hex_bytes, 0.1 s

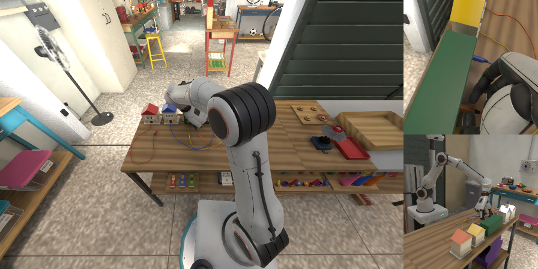R -45 609 618, -23 89 38, 95 30 -12, 6, tips 23 47 155, 25 84 158, 10 63 90, -15 60 81, -32 58 74. Camera 1516, 0 77 64, 100 0 0

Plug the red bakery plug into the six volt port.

7F37B8789800800800E2B8008008008008008007FA7F381F8017E882880A7EF826
